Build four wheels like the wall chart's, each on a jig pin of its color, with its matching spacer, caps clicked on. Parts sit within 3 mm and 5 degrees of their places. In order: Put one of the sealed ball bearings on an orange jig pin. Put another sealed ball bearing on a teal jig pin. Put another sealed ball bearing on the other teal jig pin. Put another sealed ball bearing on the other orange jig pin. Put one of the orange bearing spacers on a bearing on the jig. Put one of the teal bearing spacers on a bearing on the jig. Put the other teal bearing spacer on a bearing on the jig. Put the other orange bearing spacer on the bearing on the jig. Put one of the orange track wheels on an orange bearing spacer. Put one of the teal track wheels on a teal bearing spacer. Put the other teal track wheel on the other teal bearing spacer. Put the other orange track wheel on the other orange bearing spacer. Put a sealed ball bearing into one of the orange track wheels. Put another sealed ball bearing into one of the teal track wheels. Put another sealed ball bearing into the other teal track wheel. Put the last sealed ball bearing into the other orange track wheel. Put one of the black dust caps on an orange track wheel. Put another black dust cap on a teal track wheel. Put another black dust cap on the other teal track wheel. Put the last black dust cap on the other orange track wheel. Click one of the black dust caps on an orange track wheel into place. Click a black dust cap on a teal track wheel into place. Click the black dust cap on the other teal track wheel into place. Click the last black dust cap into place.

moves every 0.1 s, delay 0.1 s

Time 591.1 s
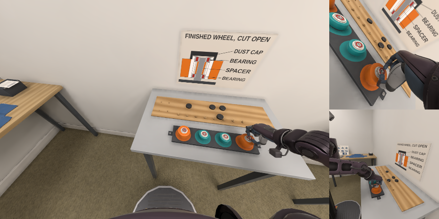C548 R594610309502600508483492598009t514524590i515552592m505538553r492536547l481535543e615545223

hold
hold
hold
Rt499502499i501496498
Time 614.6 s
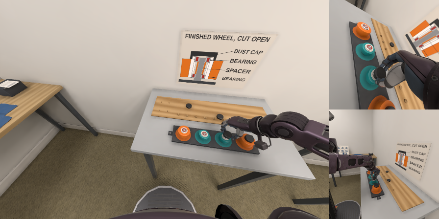C548 R569607312500600500444500583029t513516604i520558605m505558605r491536547l482536543e617549238

hold
hold
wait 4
R499501501
hold
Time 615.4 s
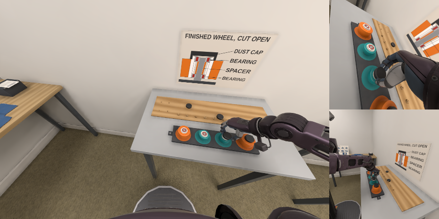C548 R569607312500600500443500582029t513516604i520558605m505558605r491536547l482536543e617549238

hold
hold
R499501500
R499503501
R499504501
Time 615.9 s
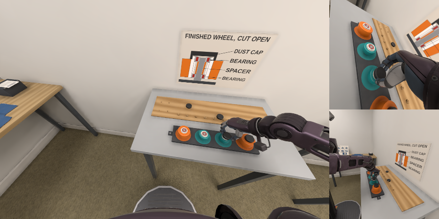C548 R569608312500600500443500582029t513516604i520558605m505558605r491536547l482536543e617549238

R499504500
R499503500
R499502500
hold
